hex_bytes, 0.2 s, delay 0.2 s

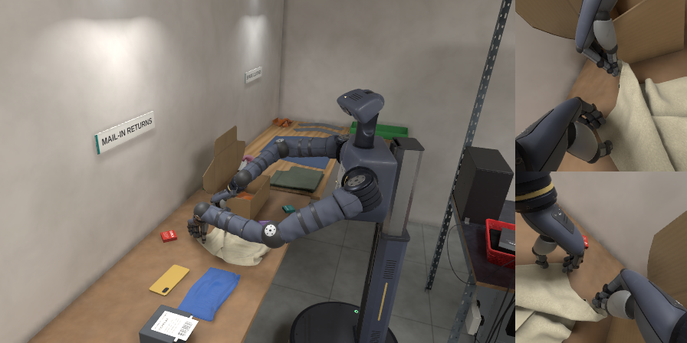R -150 879 1458, -2 100 0, -98 -2 20, 0, tips 14 49 124, 23 49 125, 2 49 126, -12 46 122, -28 49 110. L -213 924 1349, 0 100 2, 35 2 -94, 30, tips 15 -24 125, 21 -69 125, 4 -69 125, -12 -70 122, -27 -72 109. Base. Camera 1742, 1 41 91, 100 -3 0

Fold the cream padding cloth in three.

800800800800800800FF98008008008008008008008008008008008008008008007FE7FF816800800800AFB800800800800800800800800800800800800800800800800800800
